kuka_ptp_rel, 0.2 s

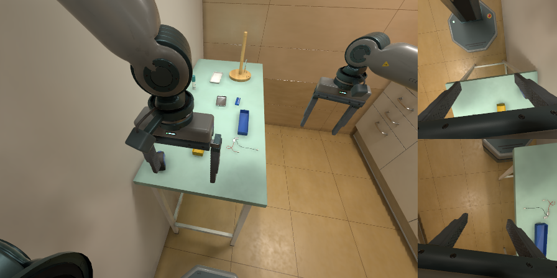R joints 91 43 -86 91 -89 95 -118, 656 -284 1066, 0 0 -100, 25 97 0, 93. L joints 157 11 -142 143 136 -33 73, 344 114 1139, 0 0 -100, 0 100 0, 128. Torso joints 772. Camera 134 14 1497, 67 13 -74, 19 -98 0

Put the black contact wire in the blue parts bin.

R: PTP_REL {A1 -1.13, A2 -2.15, A3 -0.54, A4 -0.57, A5 -1.18, A6 -0.91, A7 9.35}
R: GRIP(82.6)
